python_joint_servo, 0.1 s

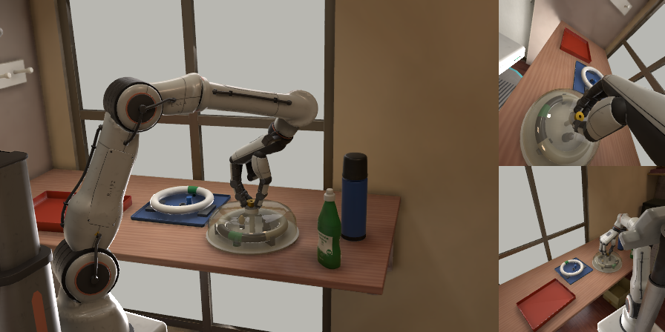R joints 34 16 88 -3 113 -155, 516 -165 870, 0 0 -100, 17 99 0, 15, tips 21 46 176, 34 82 179, 9 83 177, -14 61 79, -31 59 73. Torso joints 278. Base. Camera -749 -806 1433, 85 43 -31, 44 -90 -3
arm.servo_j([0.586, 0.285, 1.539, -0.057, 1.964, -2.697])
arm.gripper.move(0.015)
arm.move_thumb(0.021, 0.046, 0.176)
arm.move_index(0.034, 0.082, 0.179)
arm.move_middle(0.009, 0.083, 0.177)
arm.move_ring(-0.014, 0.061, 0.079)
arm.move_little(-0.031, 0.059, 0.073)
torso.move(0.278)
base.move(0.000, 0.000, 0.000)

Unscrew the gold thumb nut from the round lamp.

arm.servo_j([0.587, 0.292, 1.527, -0.065, 1.973, -2.692])
arm.gripper.move(0.000)
arm.move_thumb(0.023, 0.060, 0.172)
arm.move_index(0.031, 0.071, 0.174)
arm.move_middle(0.009, 0.077, 0.175)
arm.move_ring(-0.014, 0.062, 0.079)
